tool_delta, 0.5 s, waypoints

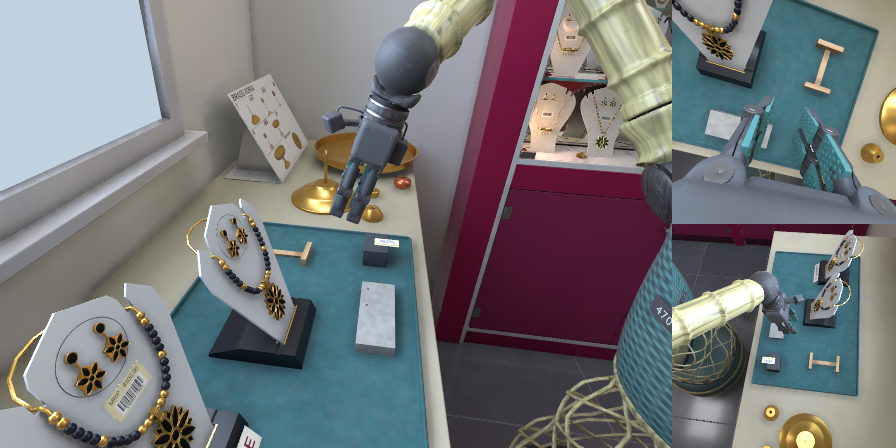R 32 277 551, -29 96 3, 13 1 99, 36. Base. Camera 457, 2 50 87, 100 -4 0

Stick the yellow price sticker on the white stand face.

R411587544499430501500
